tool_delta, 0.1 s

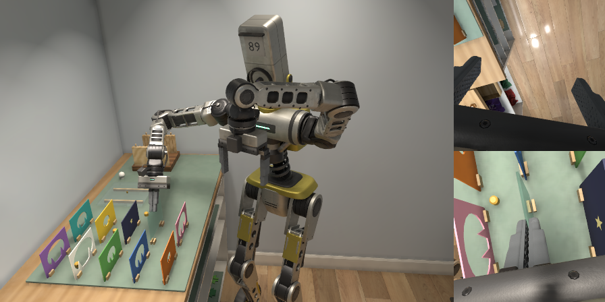R -304 730 1125, -6 86 -50, -99 0 12, 2. L 24 429 805, 0 100 0, 79 0 -61, 110. Base. Camera 860, -2 41 91, 100 4 0

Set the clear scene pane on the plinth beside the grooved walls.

R520507457498500504498 L500500500 B500500500
